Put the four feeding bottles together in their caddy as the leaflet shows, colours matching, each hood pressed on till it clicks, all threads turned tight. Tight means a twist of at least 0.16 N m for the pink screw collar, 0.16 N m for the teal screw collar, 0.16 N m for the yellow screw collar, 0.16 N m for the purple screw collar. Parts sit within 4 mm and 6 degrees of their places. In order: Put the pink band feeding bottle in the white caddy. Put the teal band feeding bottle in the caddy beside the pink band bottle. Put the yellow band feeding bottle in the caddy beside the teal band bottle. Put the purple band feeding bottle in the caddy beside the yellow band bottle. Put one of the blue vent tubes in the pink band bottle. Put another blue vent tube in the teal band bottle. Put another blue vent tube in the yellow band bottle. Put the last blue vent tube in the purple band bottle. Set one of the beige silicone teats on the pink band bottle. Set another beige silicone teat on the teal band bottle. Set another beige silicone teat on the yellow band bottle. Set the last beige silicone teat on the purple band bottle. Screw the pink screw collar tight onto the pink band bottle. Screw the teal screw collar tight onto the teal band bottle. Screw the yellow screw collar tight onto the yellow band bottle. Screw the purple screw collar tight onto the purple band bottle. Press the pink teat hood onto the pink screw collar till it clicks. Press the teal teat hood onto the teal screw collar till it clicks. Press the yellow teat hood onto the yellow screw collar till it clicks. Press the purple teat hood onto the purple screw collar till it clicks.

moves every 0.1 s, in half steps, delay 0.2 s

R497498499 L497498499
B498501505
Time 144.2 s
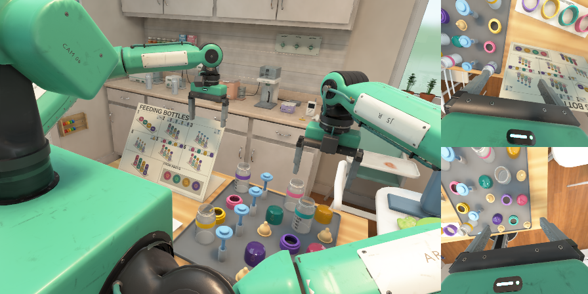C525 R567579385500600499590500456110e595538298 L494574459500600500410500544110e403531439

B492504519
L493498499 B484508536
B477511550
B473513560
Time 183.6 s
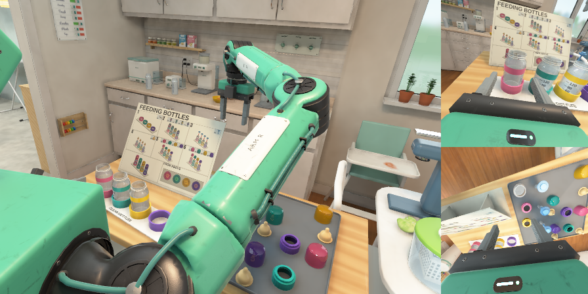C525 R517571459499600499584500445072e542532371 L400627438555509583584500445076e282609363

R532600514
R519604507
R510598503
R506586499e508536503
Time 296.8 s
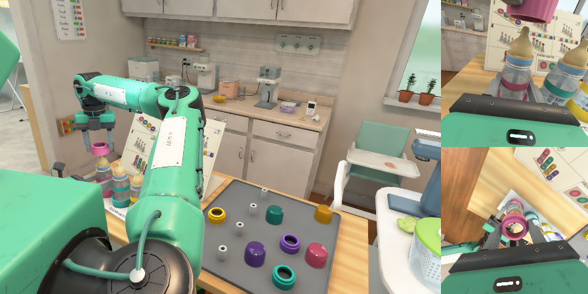C525 R406599448501600499596499528057e482544394 L408628450555509583584500445053e291615372

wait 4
R505498495
hold
hold
hold
R501510496
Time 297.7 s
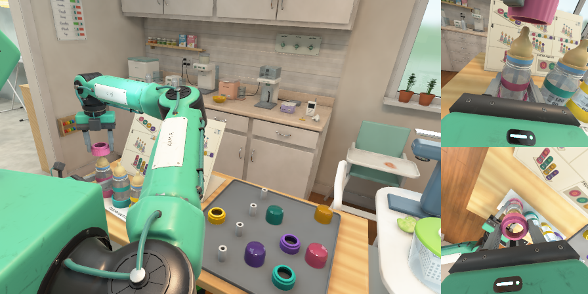C525 R407599448501600500596499528057e483545394 L408628450555509583584500445053e291615372

R501522496
R502532498
R500536498
R501532496
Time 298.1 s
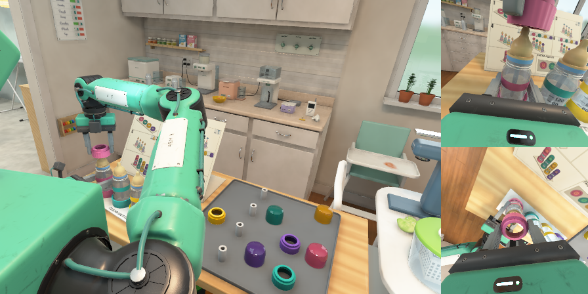C525 R407602448501600499596499528057e483546395 L408628450555509583584500445053e291615372

R501520496
R502508498
hold
hold
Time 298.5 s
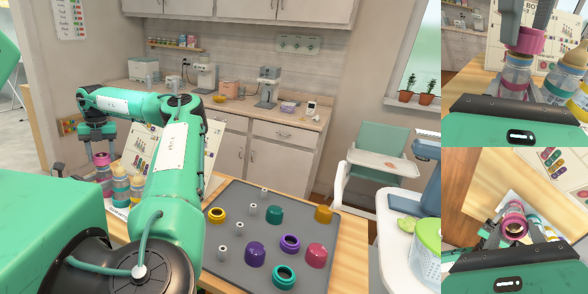C525 R407609448501600499596499528057e483549395 L408628450555509583584500445053e291615372

hold
hold
R502510498
R502520498e496508501
R501524496
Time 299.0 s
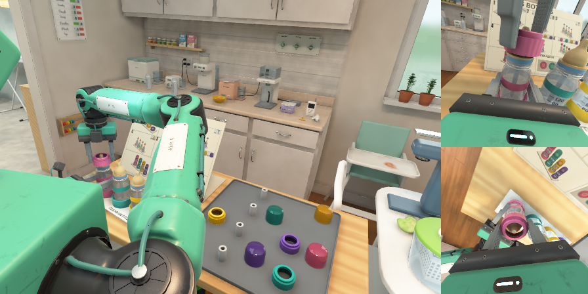C525 R407609448501600499596499528057e483550395 L408628450555509583584500445053e291615372

R501518496
R502514498
R502506498
hold
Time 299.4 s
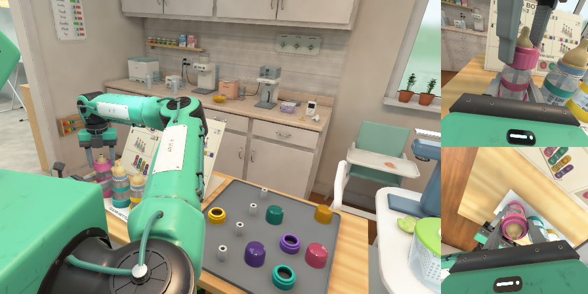C525 R407614448501600500596500528057e483551396 L408628450555509583584500445053e291615372

hold
R502506498500530500500
R502506498500562500500
R502506498500586500500
R502506498500602500500
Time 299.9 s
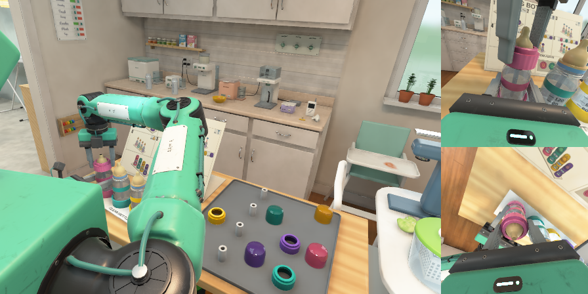C525 R407614448501600500597500526057e483551396 L408628450555510583584500445053e291615372

R502506498500608498500
R502506498500610498500e487486496
R502506498500610498500
R502506498500610498500
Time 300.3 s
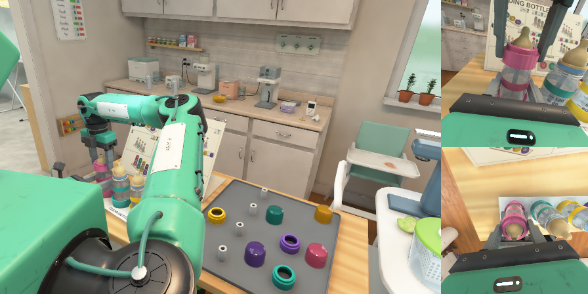C525 R407614448500600499587499452057e482549395 L408628450555510583584500445053e291615372

R502508498500610498500
R502508498500610498500
R502508498500610498500e483486494
R502508498500610498500
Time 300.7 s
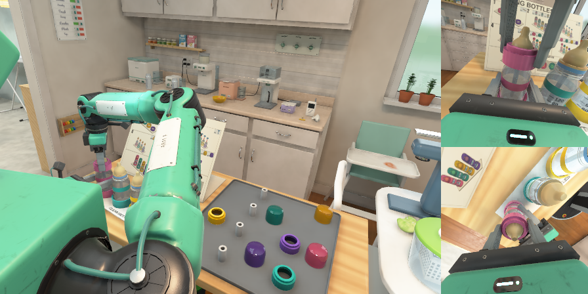C525 R407614448500600499534499406057e481545394 L408628450555510583584499445053e291614372

R502508500500610498500
R504508499500612500500
R504508499500612500500
R504508499500610498500e481486493
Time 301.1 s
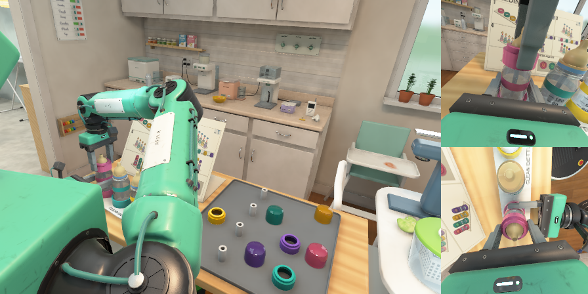C525 R407615448501600499447500416057e479541393 L408628450555510583584499445053e291614372

R504508499500610498500e477482491
R504508499500610498500e483490494
R504508499500610498500e494506501
R504508499500612498500e494504499 L500498498502500500500
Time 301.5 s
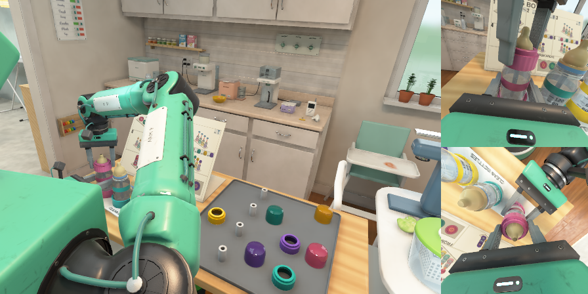C525 R407615448500600499402500481057e476536391 L408628450555510583584500445053e291614373

R504508499500612500500e496508503
R504508497500610498500e498506500
R506508499500610498500e499512504
R506508497500608498500e496506503
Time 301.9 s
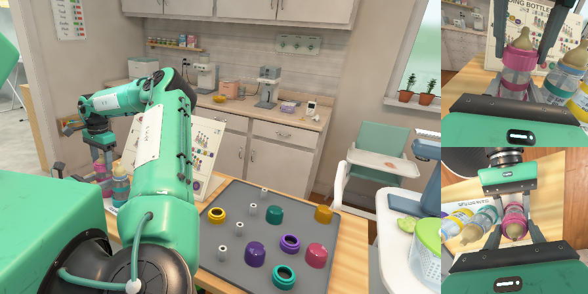C525 R407615448500600499414500551057e475535391 L408628450555510583583500445053e291614373

R506508497500592498500
R506508497500570498500
R506508497500540498500
R506508497500516498500 L500498498
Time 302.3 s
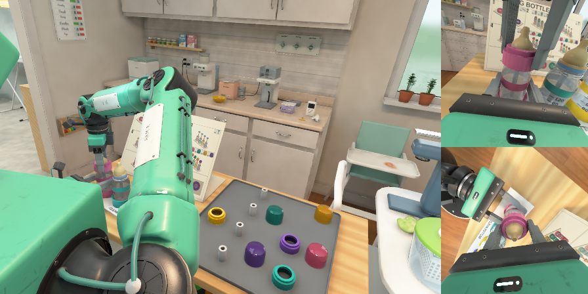C525 R407615448499600500475500597057e475534390 L408628450555510583583500445053e291614372

hold
hold
R504508497500500498511
hold
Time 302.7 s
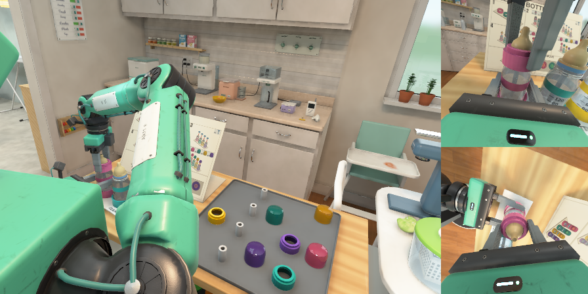C525 R407615448499600500500500600057e475533390 L408628450555510583583500445053e291614373

hold
hold
R502496498500496500500
R502496498500470500500
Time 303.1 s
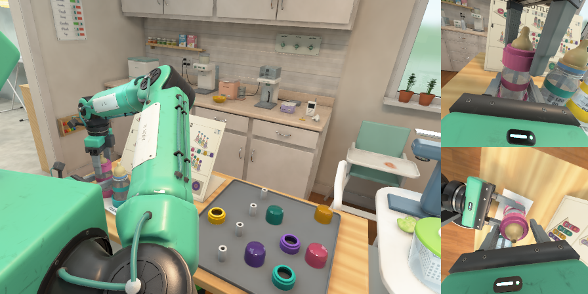C525 R407616448500600500500500600068e474534390 L408628450555509583584500445053e291614372

R502498498500442500500
R502498498500416500500
R501498496500400500500
R501496496500392502500
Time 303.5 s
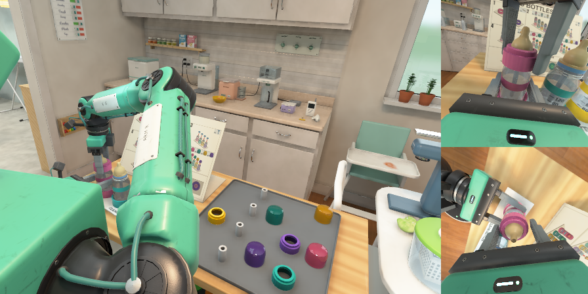C525 R407616448500600499479501598068e475535391 L408628450555509583584500445053e291615372

R502498498500390502500
R502498498500392500500
R502498498500392500500
R502498498500392502500
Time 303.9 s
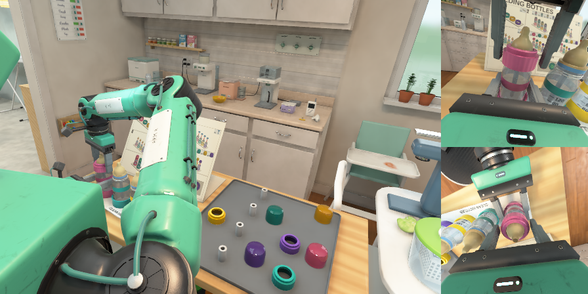C525 R407616448500600499416500554068e479540393 L408628450555509583584500445053e291615372

R502498498500392502500
R502498498500392500500
R502496498500390500500e499516504
R501498496500390500500
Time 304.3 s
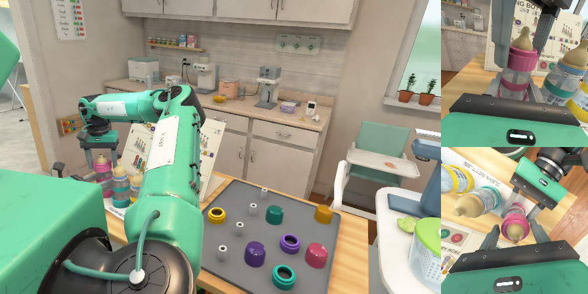C525 R407616448500600499403500476068e481545394 L408628450555509583584500445053e291614372

R501496496500392502500
R502498498500392502500
R502498498500392500500
R500498498500392500500
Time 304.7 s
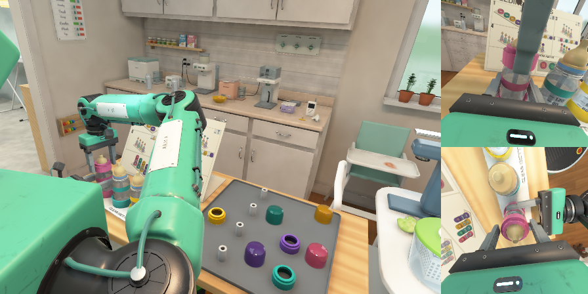C525 R407616448501600499451500413068e482548395 L408628450555509583584500445053e291615372

R500498498500390500500
R502498498500390500500
R502496498500392502500
R502498498500392502500
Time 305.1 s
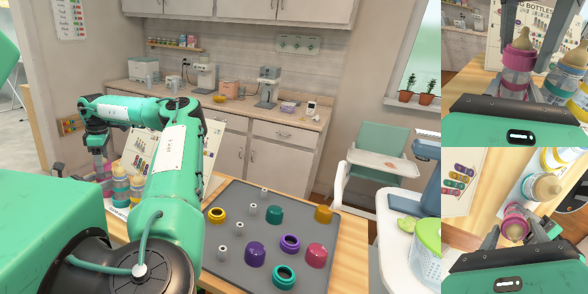C525 R407616448501600499530499405068e483552396 L408628450555509583584500445053e291615372

R502498498500392500500e498510500
R502498498500392500500
R502496498500394500500
R502498498500408500500
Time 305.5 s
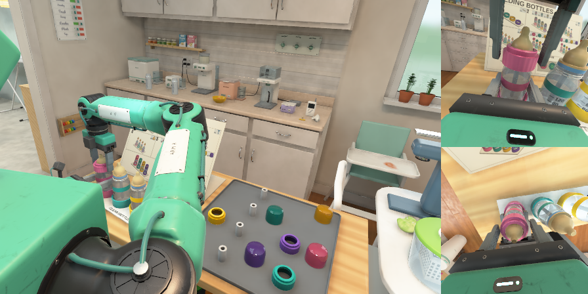C525 R407616448500600500585499448068e484554396 L408628450555509583584500445053e291614372

R502498498500430500500
R501498496500462500500
R502498498500486500500
R502498498
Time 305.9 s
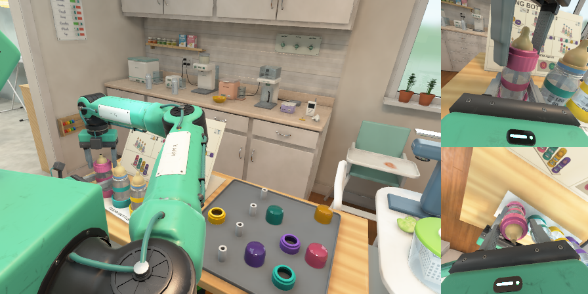C525 R407615448501600500597499522068e484556397 L408628450555509583584500445053e291615372

hold
R502498498500502500460
R502498498500502500460
R502498498502500500460
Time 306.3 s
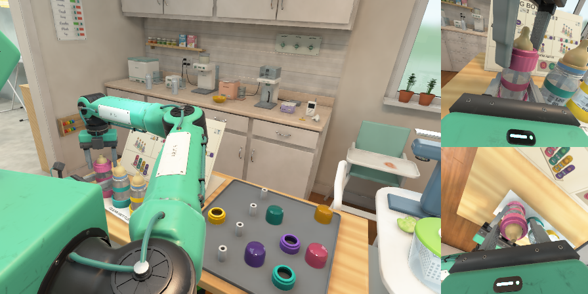C525 R407615448501600499596499528068e484556397 L408628450555509583584500445053e291615372

R504498497502500500490
R504498497500504500490
R502498498500528500490
R502498498500556500500
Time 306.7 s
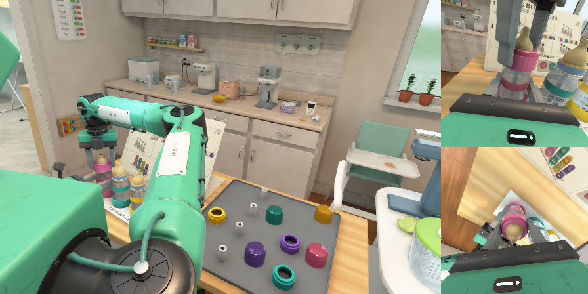C525 R407615448501600500596499528057e484556397 L408628450555509583584500445053e291615372

R502498498500582500500
R502500498502596500500
R502500498502602500500e494484497
R502500498500604500500
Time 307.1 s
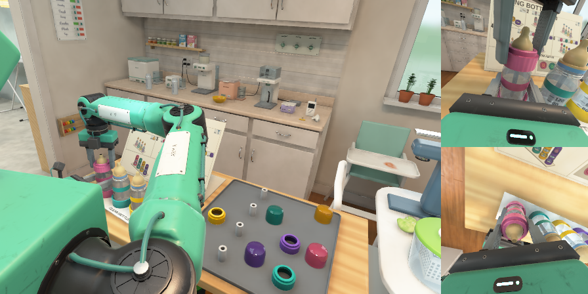C525 R407615448501600499600499500057e484556397 L408628450555509583584500445053e291615372

R502500498500604500500
R502500498500604498500
R502500498500604498500
R502500498500604498500
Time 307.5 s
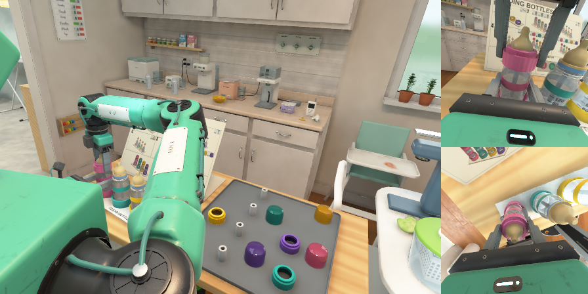C525 R407616448500600499565499424057e483553396 L408628450555509583584500445053e291615372

R502500498500604498500
R502500498500604498500
R502500498500606498500
R502500498500606500500e489484495
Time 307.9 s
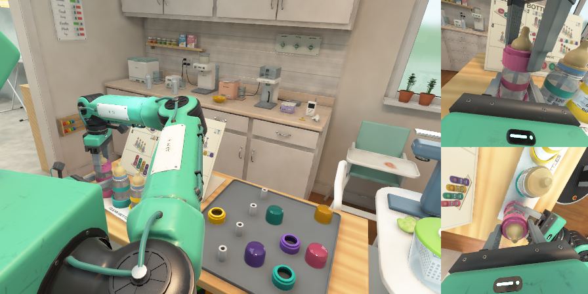C525 R407616448501600499502499400057e482550396 L408628451555509583584499445053e291615372

R502500500500604500500
R502500500500604498500 L501498496
R502500500500604498500
R504500499500604500500
